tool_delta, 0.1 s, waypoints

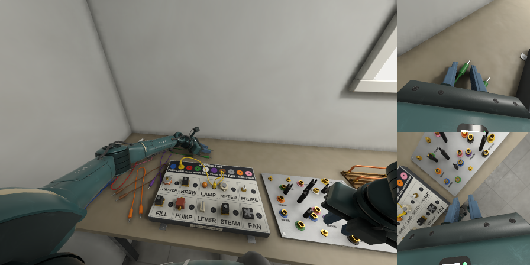R 324 350 135, 18 97 19, 73 1 -69, 22. L 51 522 590, 75 58 31, 38 0 -92, 30. Base. Head 20 34. Camera 537, 0 56 83, 100 0 0

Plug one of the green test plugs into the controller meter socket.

R502500501500500500500 L497500502500499501470 B500500500 E499500
